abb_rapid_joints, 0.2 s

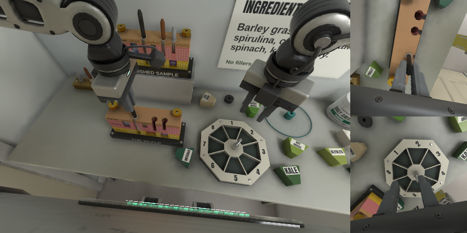R joints 117 47 -120 127 -81 72 107, 344 -172 166, 0 0 -100, -55 -83 0, 35. L joints 111 44 -112 127 98 -76 -13, 336 143 172, 0 0 -100, -100 5 0, 10. Torso joints 422. Base. Head 5 57. Camera 110 6 481, 54 5 -84, 9 -100 0
T_ROB_R: MoveAbsJ [116.6,47.3,-120.2,126.9,-81.3,71.6,107.0], vmax, fine, tool0;
T_ROB_R: g_MoveTo 35.1;
T_ROB_L: MoveAbsJ [110.9,43.7,-111.8,127.2,97.6,-75.6,-13.3], vmax, fine, tool0;
T_ROB_L: g_MoveTo 10.3;
Set_torso [421.9];
Set_base [0.0,0.0,0.0];
Set_head [5.0,57.1];

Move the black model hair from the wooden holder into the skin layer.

T_ROB_L: MoveAbsJ [110.5,43.6,-112.1,127.3,97.0,-75.2,-13.2], vmax, fine, tool0;
T_ROB_L: g_MoveTo 0.0;
